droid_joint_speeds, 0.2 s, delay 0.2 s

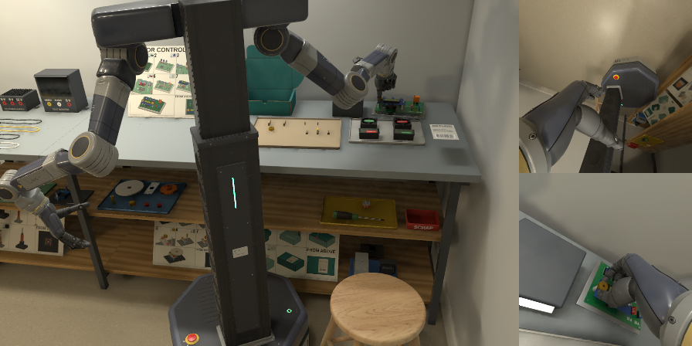R joints -76 -54 120 61 58 -58 -21, 296 -727 865, 2 0 -100, 80 -59 2, 6, tips 15 32 125, 16 62 125, 7 45 70, -10 42 62, -22 41 55. L joints -36 -52 76 69 67 -100 56, 25 425 748, 26 -89 -38, 48 -23 85, 96, tips 15 12 123, 21 -106 124, 4 -106 125, -13 -107 122, -28 -104 102. Torso joints 600. Base. Camera -1228 220 1545, 83 -24 -50, -30 -95 -6

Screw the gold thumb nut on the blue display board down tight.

[0.00, 0.00, 0.00, 0.00, 0.00, 0.00, 0.00, 0.86, -0.013, -0.012, -0.001, 0.007, 0.014, 0.001, 0.000, 0.000, 0.000, 0.000, 0.000, 0.000, 0.000, 0.000, 0.000, 0.00, 0.00, 0.00, 0.00, 0.00, 0.00, 0.00, 0.00, 0.000, 0.000, 0.000, 0.000, 0.000, 0.000, 0.000, 0.000, 0.000, 0.000, 0.000, 0.000, 0.000, 0.000, 0.000, 0.000, 0.000, 0.000, 0.00]
